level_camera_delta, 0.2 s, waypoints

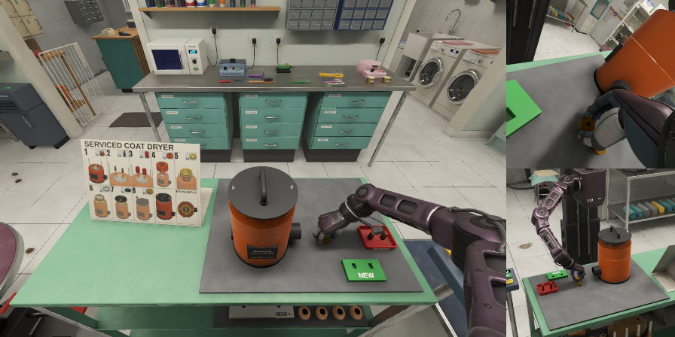R 238 620 344, 0 100 -1, -98 0 -17, 19, tips 13 23 104, 20 56 105, 5 54 105, -8 33 51, -17 33 46. Base. Camera 653, 0 66 75, 100 0 0

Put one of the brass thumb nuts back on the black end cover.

R490400500501500500486t502519493i499489497m500490496r500500497l500500498 B500500500
